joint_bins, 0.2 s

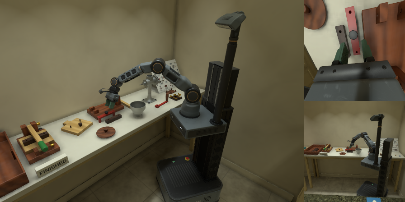R joints 24 47 74 28 47 -71, 643 -186 104, 38 21 -90, 50 -87 1, 38. Torso joints 512. Base. Camera 674 1051 745, -25 -86 -44, -96 28 2

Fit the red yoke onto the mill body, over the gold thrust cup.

127 130 127 128 127 129 102 128 128 128 128
